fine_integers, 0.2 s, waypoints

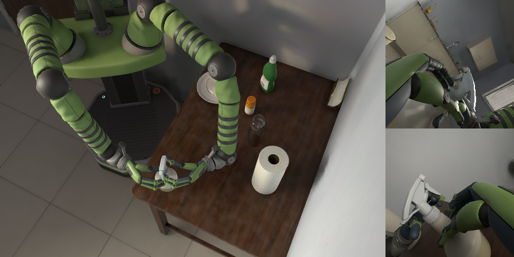R 640 202 106, 3 96 -27, 100 -1 6, 36, tips 16 14 147, 24 63 145, 6 65 144. L 639 219 154, -29 -95 9, -96 29 -4, 58, tips 15 -4 146, 23 -78 144, 6 -77 144. Camera 1227 278 1487, -49 4 -87, 13 99 -3
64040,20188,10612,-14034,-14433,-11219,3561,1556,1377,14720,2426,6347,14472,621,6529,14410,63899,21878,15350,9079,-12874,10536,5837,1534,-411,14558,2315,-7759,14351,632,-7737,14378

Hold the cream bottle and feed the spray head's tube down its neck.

64019,20186,10568,-14011,-14413,-11204,2089,1875,4628,14632,2020,3897,13424,625,5422,14008,64458,23980,15697,9236,-12901,10530,5909,1544,-379,14551,2313,-7757,14350,632,-7773,14382
